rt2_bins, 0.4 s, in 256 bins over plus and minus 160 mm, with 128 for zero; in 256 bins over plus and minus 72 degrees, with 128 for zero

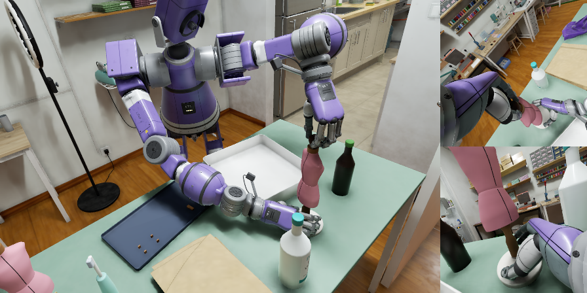R 539 298 32, -23 82 -52, 88 41 24, 65, tips 16 7 124, 21 87 125, 4 87 125, -13 87 122. L 544 292 301, -17 -2 -98, -97 -14 17, 18, tips 15 -29 125, 22 -61 126, 4 -63 125, -12 -56 122. Base. Camera 1063 21 661, -83 7 -55, 15 99 -9

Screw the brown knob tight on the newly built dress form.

0 128 128 128 128 128 128 86 128 128 128 128 128 128 128 128 128 128 128 128 127 128 128 128 128 43 247 128 128 128 128 128 128 128 128 128 128 128 128 128 128 128
